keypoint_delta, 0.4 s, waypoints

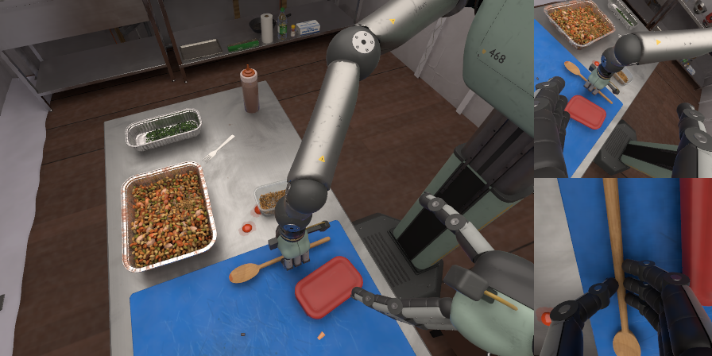R 34 738 273, 0 100 0, 38 0 -93, 5, tips 0 -14 144, 23 8 146, 0 8 146, -23 8 146. L 160 354 131, -43 60 67, 54 -43 72, 126, tips 0 76 145, 23 -74 147, 0 -74 147, -23 -74 147. Camera 772, -3 81 58, 100 4 0

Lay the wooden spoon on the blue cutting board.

R500502500501500496498500504t500514494i500493497m500491496r500493497 L500500500500500500500500500
